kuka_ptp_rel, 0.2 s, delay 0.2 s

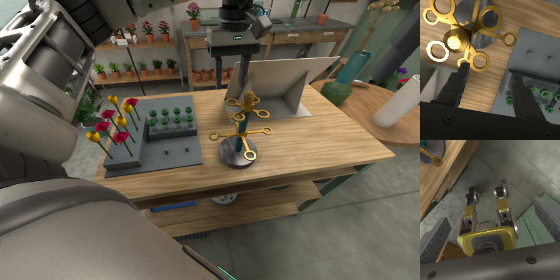R joints 144 30 -104 101 -42 97 -112, 327 -96 423, 0 0 -100, 0 -100 0, 110. L joints 107 40 -90 90 -75 100 -86, 466 184 289, -2 -3 -100, -67 75 -1, 52. Torso joints 473. Base. Head 30 48. Camera 108 39 484, 58 33 -74, 50 -87 0

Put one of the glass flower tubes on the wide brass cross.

L: PTP_REL {A1 -2.06, A2 6.69, A3 -0.62, A4 2.41, A5 -1.06, A6 -1.88, A7 3.60}
L: GRIP(43.2)
